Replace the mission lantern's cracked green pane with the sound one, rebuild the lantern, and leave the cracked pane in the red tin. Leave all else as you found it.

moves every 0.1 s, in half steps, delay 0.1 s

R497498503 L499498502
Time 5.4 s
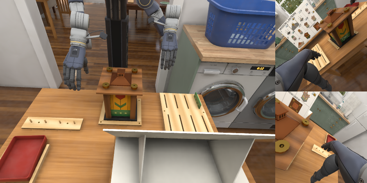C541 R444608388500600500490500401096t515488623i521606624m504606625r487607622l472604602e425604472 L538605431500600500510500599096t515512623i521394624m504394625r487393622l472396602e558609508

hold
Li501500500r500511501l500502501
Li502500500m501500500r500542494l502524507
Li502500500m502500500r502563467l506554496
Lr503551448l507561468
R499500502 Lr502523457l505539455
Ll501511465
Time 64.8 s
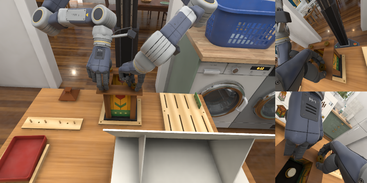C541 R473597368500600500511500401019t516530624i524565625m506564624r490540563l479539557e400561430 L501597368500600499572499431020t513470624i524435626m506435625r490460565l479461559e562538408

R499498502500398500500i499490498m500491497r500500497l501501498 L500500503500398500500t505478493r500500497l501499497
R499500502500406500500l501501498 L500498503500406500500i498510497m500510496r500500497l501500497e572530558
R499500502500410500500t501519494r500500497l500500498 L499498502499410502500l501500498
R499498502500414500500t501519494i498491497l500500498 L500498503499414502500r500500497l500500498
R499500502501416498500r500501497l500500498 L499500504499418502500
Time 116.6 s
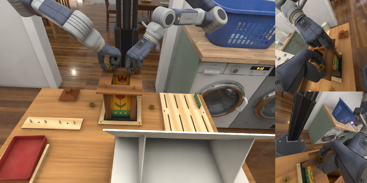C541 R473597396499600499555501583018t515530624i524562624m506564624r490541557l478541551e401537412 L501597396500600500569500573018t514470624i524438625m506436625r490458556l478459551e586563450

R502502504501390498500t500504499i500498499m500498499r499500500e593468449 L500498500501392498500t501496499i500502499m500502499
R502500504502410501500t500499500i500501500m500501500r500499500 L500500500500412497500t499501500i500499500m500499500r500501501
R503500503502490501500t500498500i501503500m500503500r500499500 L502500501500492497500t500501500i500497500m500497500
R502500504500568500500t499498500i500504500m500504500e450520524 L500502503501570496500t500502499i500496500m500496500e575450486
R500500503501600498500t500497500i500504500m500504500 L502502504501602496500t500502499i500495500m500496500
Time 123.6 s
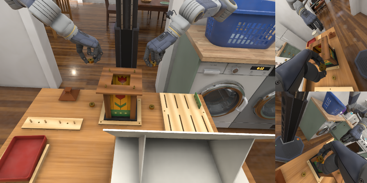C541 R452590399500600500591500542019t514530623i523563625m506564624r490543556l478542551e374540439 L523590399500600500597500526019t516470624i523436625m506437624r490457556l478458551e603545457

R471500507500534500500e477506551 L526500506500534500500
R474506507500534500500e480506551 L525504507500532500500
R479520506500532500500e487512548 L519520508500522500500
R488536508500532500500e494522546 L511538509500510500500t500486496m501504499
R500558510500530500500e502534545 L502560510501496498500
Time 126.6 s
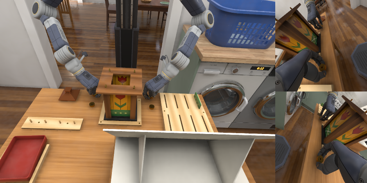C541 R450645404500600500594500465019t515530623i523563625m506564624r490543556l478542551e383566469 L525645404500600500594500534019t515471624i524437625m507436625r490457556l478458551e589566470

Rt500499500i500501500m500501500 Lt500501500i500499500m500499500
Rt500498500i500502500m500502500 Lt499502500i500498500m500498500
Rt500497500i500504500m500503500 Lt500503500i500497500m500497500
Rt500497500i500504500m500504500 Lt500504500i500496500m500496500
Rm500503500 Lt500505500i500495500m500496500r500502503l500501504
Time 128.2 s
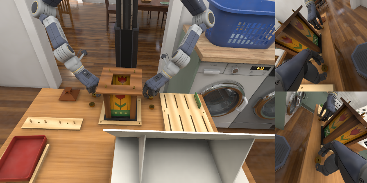C541 R449638404500600500594500465035t514522624i523572625m506572625r490543557l478541552e380562470 L525638404500600500594500534032t515477624i524430625m507430625r490460566l479461559e593562471

R488400493500502500500r500497504l501499506 L540406491i500504500m500504500e537458504
R489398491t501495500i500504500r500498504l500500503 L540404491t500496500i500504500e535458505
R488396490501502498500l500500503 L530400491t500496500i500504500m500504500e531458499
R488398490501502498500m500501500l500500502 L520398491t500496500i500504500m500504500e528460491
R492404491500504500500r500500502 L513400493t499500500i499500500m500499500e526460487
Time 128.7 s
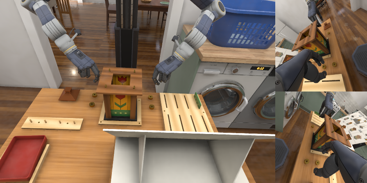C541 R446609401500600500593500464060t515509624i523585625m506584626r490539564l478540557e372553468 L535611401500600500594500534022t515472624i524435625m507435625r490460566l479460559e602550471

R501410493500506500500 L508404493t500495499i499503500m499502500r500500499e524460483
R523426493500512500500r500501501 L505422494t500499500i500501500m500501500r500500501e518468484
R549446493500518500500r500501501l501499501 L505446497t501494498i500503499m500503499r500500499e512478489
R573468492500524500500 L503472500t501487496i500506498m500506498r500500497l500500498e505488494
R590482493500530500500 Lt500498500i500501500m500501500r500501500l500501500e503496497
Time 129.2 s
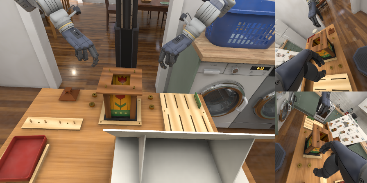C541 R453589399500600500588500453061t515509624i523585625m506584626r490540566l479539559e372550457 L537590399500600500594500534013t515466623i523438625m506438624r490460565l479460559e606543468

R595488494500534500500 Lt500495499i500503500m500503500r500500499l500500499
R588492496500534500500 Lt499508503i500496502m500497502r500500502l500500502
R567496500500536500500 Li500497501
R544500502498536499500 Lm500497501
R529500503498536499500
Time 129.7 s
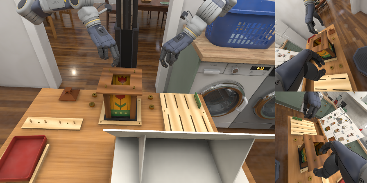C541 R475587397499600500569501427061t515509624i523585625m506584626r490540566l479539560e388560441 L537590399500600500594500534014t515467624i523438626m506438625r490460566l478461560e606543468

R520500503498536499500 L497498503
R517502504498536499500e541522484
R517504504500536500500e543518481
R519504502500536500500
R519502502500536500500
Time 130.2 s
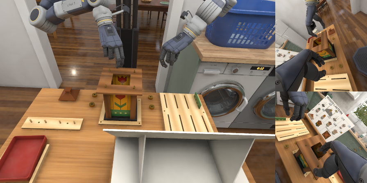C541 R481588397500600500540500408061t515509624i523585625m506584626r490540566l479539560e400566437 L537590399500600500594500534016t515468624i523437626m506437625r490460566l478461560e606543468

R517502504500536500500
R517502504500534500500
R517504504500534500500
R515506504499532502500
R510516503499520502500
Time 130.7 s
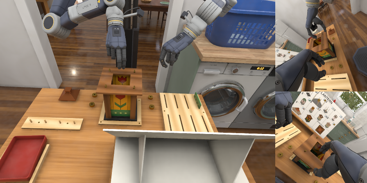C541 R487589397500600500507500400061t515509624i523585625m506584626r490540566l479539560e414570433 L537590399500600500594500534016t515468624i523437626m506437625r490460566l478461560e606543468

R504524501500508500500e505504504
R499518502e497500503
hold
hold
hold
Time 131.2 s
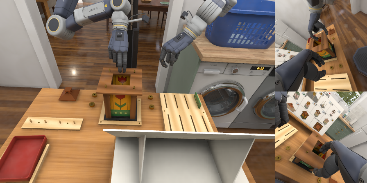C541 R488593397500600500500500400061t515509624i523585625m506584626r490540566l479539560e415571433 L537590399500600500594500534016t515468624i523437626m506437625r490460566l478461560e606543468

R500514503
R499528504500502500500
R497532503
R496530502
R496518502
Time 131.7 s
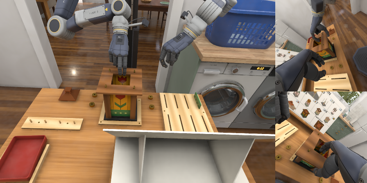C541 R488599398500600500499500400061t515509624i523585625m506584626r490540566l479539560e414573437 L537590399500600500594500534016t515468624i523437626m506437625r490460566l478461560e606543468

R499504502
hold
Rt500505501i500496500m500495500
Rt500506501i500495500
Rt500505500i500495500m500495500
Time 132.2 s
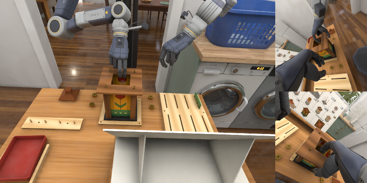C541 R488600398500600500499500400056t515511624i523583625m506582626r490540566l479539560e414573437 L537590399500600500594500534016t515468624i523437626m506437625r490460566l478461560e606543468

Rt500504500i500495500m500494500
Rt500503500i500495500m500494500
Rt499504500i500495500m500499500
Rt500507499i500497500m500496499
Rt501522495i499491498m499489496r500500497l500500498
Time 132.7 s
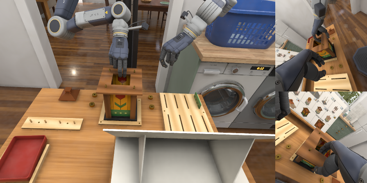C541 R488600398500600500499500400047t515515625i523577626m506577626r490540566l479539560e414573437 L537590399500600500594500534016t515468624i523437626m506437625r490460566l478461560e606543468

Rt503536490i499484497m499482494
Rt504539487i498481495m499480493r500500497l501500497
Rt504539487i498479495m500478493r500500497
Rr500500497l501501497
Rr500500497
Rr500500497l500500498
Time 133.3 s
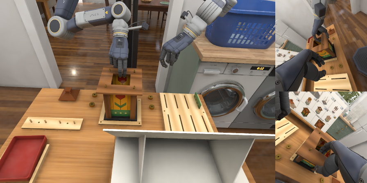C541 R488601398500600500499500400044t515518624i523576625m507576625r490540561l479540555e414573437 L537590399500600500594500534016t515468624i523437626m506437625r490460566l478461560e606543468

Rr500501497l500500498
hold
Rr500501498l500501498
R497498503
hold
R496500502r499501499l500501499
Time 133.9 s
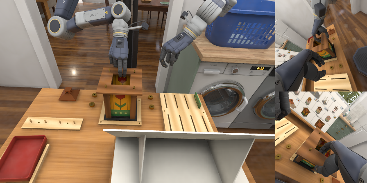C541 R488600398500600500499500400044t515518624i523576625m507576625r491541557l479541552e414573437 L537590399500600500594500534016t515468624i523437626m506437625r490460566l478461560e606543468

hold
R497498503
Rt504539486r500502499
R497494503
R499486502
R499478502500498500500
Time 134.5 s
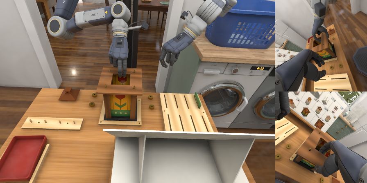C541 R488600398500600500499500400044t515518624i523576625m507576625r490543556l478542551e414573437 L537590399500600500594500534016t515468624i523437626m506437625r490460566l478461560e606543468

R499472502e501490483
R499472502498500499500e504490483
R497472500
R497478503
hold
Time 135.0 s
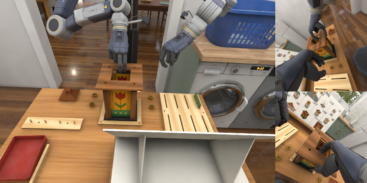C541 R488593398500600500500500400044t516518624i523576625m507576625r490543556l478542551e415571433 L537590399500600500594500534016t515468624i523437626m506437625r490460566l478461560e606543468

hold
hold
hold
R476498498
R451496497
R428496494e440498539
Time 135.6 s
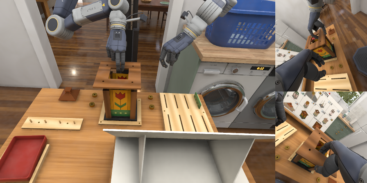C541 R483592397500600500500500400044t516518624i523576625m507576625r490543556l478542551e411571437 L537590399500600500594500534016t515468624i523437626m506437625r490460566l478461560e606543468

R411496493499500502500e426492548
R401496492e422488555
R401496492499500502500e421482560
R401496492e423474564
R401496489e427466565
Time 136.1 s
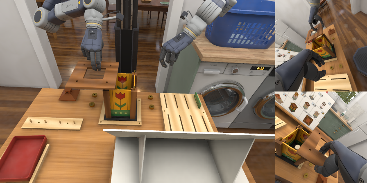C541 R457592394499600500500500400044t516518624i523576625m507576625r490543556l478542551e389567453 L537590399500600500594500534016t515468624i523437626m506437625r490460566l478461560e606543468

R401496489e433462567
R402498491499500502500 L497498500500498500500
R405506490 L481498492499492502500
R410514487 L463498483496484502500
R419526483 L443500472496476502500
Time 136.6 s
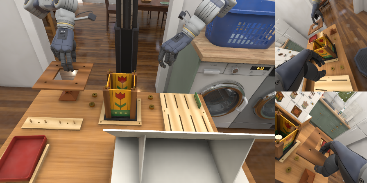C541 R430593391499600500500500400044t516518624i523576625m507576625r490543556l478542551e375557472 L533589397499600499592501540016t515468624i523437626m506437625r490460566l478461560e605544466

R425538481 L428500465496472502500
R432550479e489482530 L422500463495468503500
R436560477 L420498462495466503500
R440568475 L424498464495466503500
R445572476 L427498469493466502500
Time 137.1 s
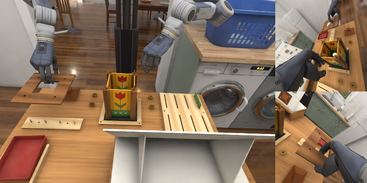C541 R411609384498600500500500400044t516518624i523576625m507576625r490543556l478542551e372553479 L512590386498600495576505565016t515468624i523437626m506437625r490460566l478461560e596552449

R448574476 L439498484492466504500
R450574475 L452500500493466505500
R461574481 L464500512495466503500
R475574490e509516482 L472498521495466503500e455542502
R490562497e513518484 L474500526493466502500e455538505
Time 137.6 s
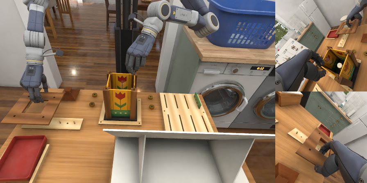C541 R399630378499600500500500400044t516518624i523576625m507576625r490543556l478542551e374556475 L499590386497599489550511586016t515468624i523437626m506437625r490460566l478461560e582565445

R498542499e515518491 L474500526493466502500e451538504
R502520501e509512495 L474498526495466503500
Re503504500 L477500525496466502500
L476500524496466502500
L476500524495466503500
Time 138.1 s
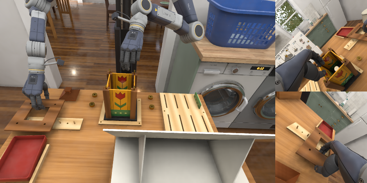C541 R398637378499600500500500400044t516518624i523576625m507576625r490543556l478542551e376558474 L491590392498599484519516597016t515468624i523437626m506437625r490460566l478461560e567574446

L478508524495470503500
L484516520496476502500
L490526512497486500500
L498532506500494500500
R504498501 L503520503
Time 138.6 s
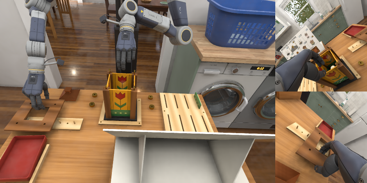C541 R398637378499600500500500400044t516518624i523576625m507576625r490543556l478542551e376558474 L487595396500598481500519598016t515468624i523437626m506437625r490460566l478461560e559579449

hold
L502500501
hold
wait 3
R504496501 L505498504
hold
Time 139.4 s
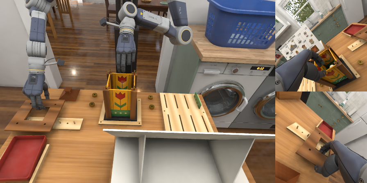C541 R398637378499600500500500400044t516518624i523576625m507576625r490543556l478542551e376558474 L487596396500598481500519598016t515468624i523437626m506437625r490460566l478461560e559579450

hold
hold
R500508503
R500518503
R502522501
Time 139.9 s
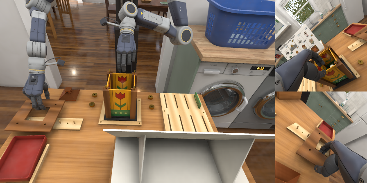C541 R399638378499600500500500400044t516518624i523576625m507576625r490543556l478542551e377559474 L487596396500598481500519598016t515468624i523437626m506437625r490460566l478461560e559579450

R502520501
R503518503
R503518503t502530492i500485497m498483495
Rt500511499i500495500m499494499
R502500501t500499500i500501500m500501500
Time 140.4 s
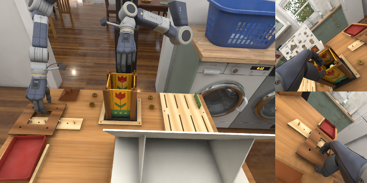C541 R399644378499600500500500400044t516517624i524576625m506576625r490543556l478542551e378561473 L487596396500598481500519598016t515468624i523437626m506437625r490460566l478461560e559579450

Rt500498500i499502500m501502500
Rt500498500i499503500m501503500
Rt500497500i500504500m501504500
Rt500491500i500508500m500508500r500498504l500499501
Rt500494500i501505500m499505500l500498505
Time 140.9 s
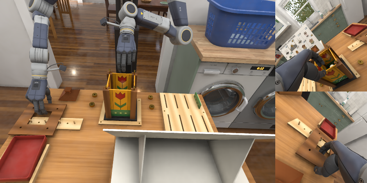C541 R399644378499600499500499400053t516513625i523581625m507581626r490543556l478542551e379561473 L487596396500598481500519598016t515468624i523437626m506437625r490460566l478461560e559579450

Rt499497500i500502500r500498507l500499504
Rr500500504l500499503
Rr500500504l501500502
Rt500501500r500500502
Rr500500502l500500502
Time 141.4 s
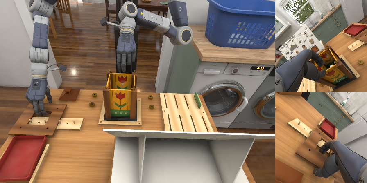C541 R399644378499600499500499400061t515509625i523585625m506585626r490541564l479540557e379561473 L487596396500598481500519598016t515468624i523437626m506437625r490460566l478461560e559579450

Rr500500502l500500502
hold
Rr500499501 L503502503
Rl500500501 L502514504
L500526503
L503530503e513496503
L502530504
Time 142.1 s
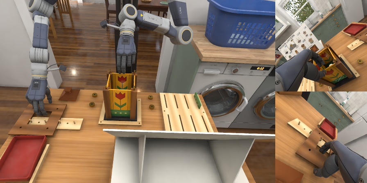C541 R399644378499600499500499400061t515509625i523585625m506585626r490540566l478540559e379561473 L487600396500598481500519598016t515468624i523437626m506437625r490460566l478461560e561578451

L502530501497500500500
L502524501
L502512504500500500500
L502504504
hold
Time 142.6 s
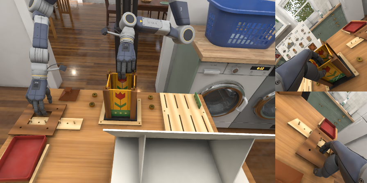C541 R399644378499600499500499400061t515509625i523585625m506585626r490540566l478540559e379561473 L487606396500598480500520598016t515468624i523437626m506437625r490460566l478461560e562578452

Lt500495500i500505500m500504500
Lt500494500m500505500
Li500506500m500505500
Lt500495500i500506500m500505500
Lt500495500i500506500m500505500
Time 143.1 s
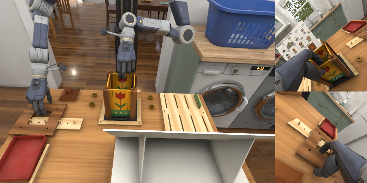C541 R399644378499600499500499400061t515509625i523585625m506585626r490540566l478540559e379561473 L487606396500598481500519598005t515463625i523443626m506442625r490460566l478461560e562578452

Lt500495500i500506500m500506500
Lt501490497i499506498m500505498l501500499
Lt504471486i496515493m499513492r500500498l501500498
Lt507455471i494523487m498521486r500500497l501500497
Lt508452466i494526485m497523484r500500497
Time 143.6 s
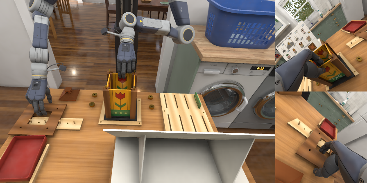C541 R399644378499600499500499400061t515509625i523585625m506585626r490540566l478540559e379561473 L487606396500598481500519598000t515460624i523446626m508446625r490460565l479461559e562578452

Li494528484m496525483r500500497l501500497
Lr500500497
Lr500500497l500500498
Lr500500497l500500498
hold
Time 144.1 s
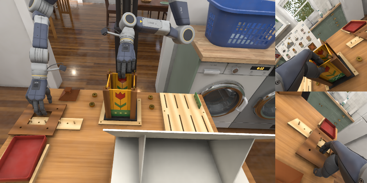C541 R399644378499600499500499400061t515509625i523585625m506585626r490540566l478540559e379561473 L487606396500598481500519598000t515458624i523447626m507446625r490460560l479461554e562578452

R502496501 L502496501m497525483r500499497l500499498
R502478501 L502486501
R503454500500498500500t500504500i500496500m500496500 L503474503
R511436493500492500500t500512500i500488500m500488500 L502464504r500499499l500499499
R521428484500484500500i500488500m500488500 L500456503
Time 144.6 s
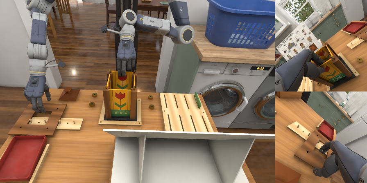C541 R400635377499600499503499400052t515513625i523580625m506580626r490540566l478540559e375557473 L487601396500598481500519598000t515458624i523447626m506446625r490459557l478459552e561578451

R534426471500476500500t500511500i500488500m500487500e459436446 L502444501
R540428463501470498500t500510500i500488500m500487500e461426430 L502434501r499499499l500499499
R544432464501468498500t500510500i500492500m500494500e470428432 L502428501
R544432471501468498500t500506500i500494500m500494499e479432440 L503428503
R544434487501466498500t500505500i500497500e484436456 L503428503
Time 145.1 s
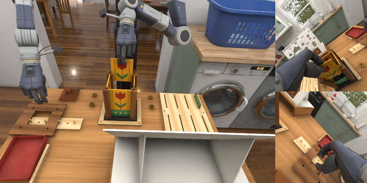C541 R410616367499600500530500405020t515529625i523564626m506564626r490540566l478540559e366539457 L487583396500598481500519598000t515458624i523447626m506446625r490458556l478458551e555577443

R545436505500466500500t500503499i500497499m500496499e489446473 L502430504
R545440524498468499500t501514495i499492497m500492497r500500498l501500498e488456493 L502438504
R545442536500468497500t500501500i501500500m500500501r500500501l501499500 L502450504
R544444551501468498500i501502501m500502501r500500501 L500470503
R545448562500470500500r500500501
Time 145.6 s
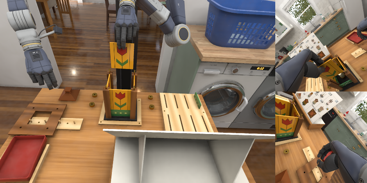C541 R422599374500600500559500419011t515534624i524560625m506560625r490540566l479539559e363526456 L487569396500598481500519598000t514458624i523447626m506446625r490458556l478458551e549571431

R544452566500470500500
R541454564500472500500e492470517
R534462550502478501500e493478512
R524476534503484500500e496486505
R513488518501492498500e499492502
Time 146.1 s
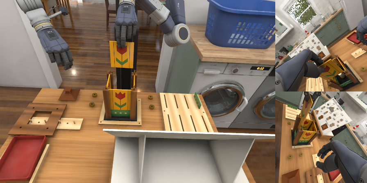C541 R432589389500600500576500435015t515532625i524561625m506562625r490540566l479539559e360520461 L487569396500598481500519598000t514458624i523447626m506446625r490458556l478458551e549571431

hold
hold
hold
L516498503500510500500
L530500501500518500500
L543500501502526501500
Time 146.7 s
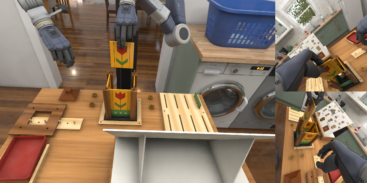C541 R432589389500600500576500435015t515532625i524561625m506562625r490540566l479539559e360519461 L489569396499598481505519598000t514458624i523447626m506446625r490458556l478458551e553573435

L548498500502534501500e566514561
L551498500502536501500e566512568
L551498500502536501500e558512572
L552498499500536503500e549506570
L552498499500536503500
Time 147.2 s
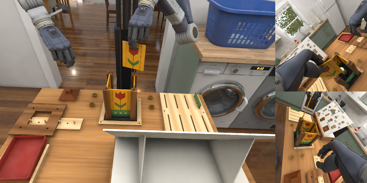C541 R432588389500600500576500435015t515532625i524561625m506562625r490540566l479539559e360520461 L501569395492598484536518591000t514458624i523447626m506446625r490458556l478458551e569576453

L554498500502536501500
L554498500500536500500
L550500499500536500500
L547502499502538501500
L541502500502538501500
